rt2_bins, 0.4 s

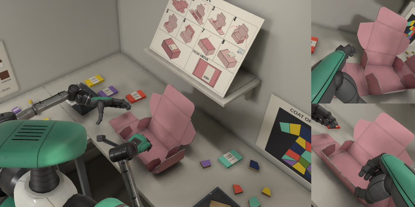R 472 28 911, 22 16 -96, 97 5 23, 24, tips 15 27 125, 21 66 125, 4 66 125, -12 67 122, -27 69 109. L 578 227 898, -25 -85 -47, -96 29 0, 96, tips 15 36 106, 21 -130 107, 4 -130 109, -12 -131 104, -31 -125 84. Base. Camera -201 -534 1972, 60 42 -68, 57 -82 0

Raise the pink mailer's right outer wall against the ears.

0 144 166 118 107 153 82 190 128 128 128 128 128 128 128 128 128 128 128 128 128 128 128 128 128 128 128 128 128 0 128 128 128 128 128 128 128 128 128 128 128 128 128 128 128 128 128 128
